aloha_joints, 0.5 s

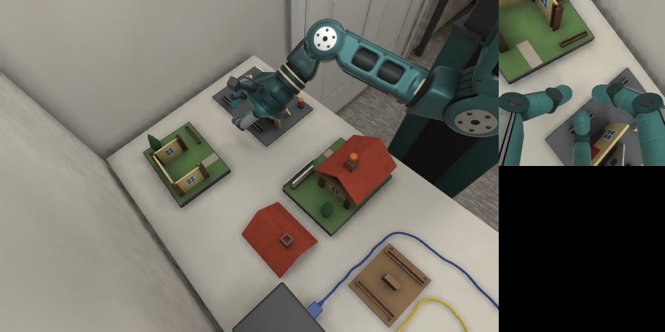R joints 64 -12 117 50 -74 64, 330 -291 932, 41 -56 -72, -83 -56 -3, 26, tips 0 -21 152, 19 11 152, -18 10 152. Torso joints 771. Base. Camera 493 116 1464, -17 -46 -87, -83 55 -13
[1.119, -0.215, 2.037, 0.865, -1.284, 1.124, 0.17, 0.000, -0.021, 0.152, 0.019, 0.011, 0.152, -0.018, 0.010, 0.152, 0.771, 0.000, 0.000, 0.000]

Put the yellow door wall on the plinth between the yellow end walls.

[1.122, -0.326, 2.131, 0.646, -1.051, 1.406, 0.18, 0.000, -0.021, 0.152, 0.019, 0.011, 0.152, -0.018, 0.011, 0.152, 0.771, 0.000, 0.000, 0.001]
